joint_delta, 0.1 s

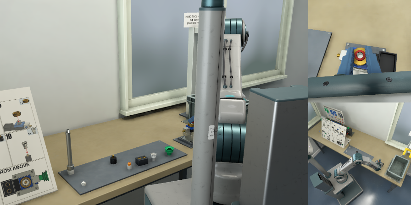R joints 26 37 -5 109 84 46 46, 615 -147 103, 61 43 -67, 57 -82 0, 20. Torso joints 499. Base. Camera -665 463 610, 91 -30 -29, -31 -95 1

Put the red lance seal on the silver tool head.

R501501500500501500498514 B500500500
